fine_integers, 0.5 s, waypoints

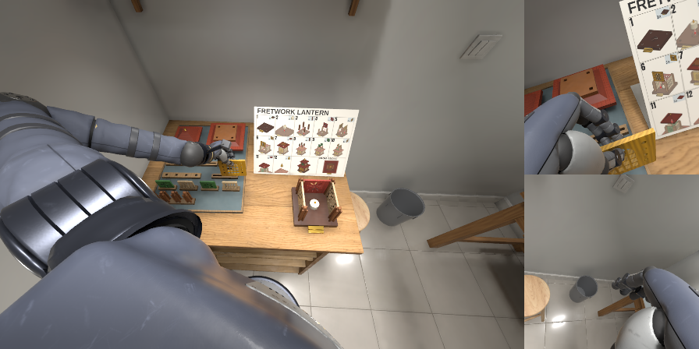R 530 -290 531, 0 0 -100, 100 0 0, 96, tips 15 -12 123, 21 106 124, 4 106 125, -13 107 122, -28 104 102. L 420 406 168, 24 -30 -92, -79 -61 0, 1, tips 15 -39 124, 23 -55 125, 6 -55 125, -10 -41 57, -21 -40 52. Base. Head 35 56. Camera 108 41 766, 46 32 -83, 58 -82 0
52952,-28969,53106,-22208,-22216,1,9600,1494,-1205,12306,2111,10566,12424,395,10633,12532,-1254,10669,12162,-2815,10436,10223,41974,40622,16751,26265,-12837,5288,135,1474,-3866,12388,2320,-5474,12526,564,-5528,12500,-953,-4090,5730,-2108,-3974,5225,0,0,0,6129,9777

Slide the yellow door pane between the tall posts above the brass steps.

52963,-28959,53110,-22208,-22216,-5,9600,1492,-1200,12307,2112,10562,12425,393,10631,12533,-1256,10666,12164,-2816,10434,10224,43308,28977,20245,26227,-12845,5293,6,1674,-5166,11989,2189,-4842,12264,553,-4973,12158,-1054,-4179,5650,-2109,-4076,5138,-3,1,3,6103,9773
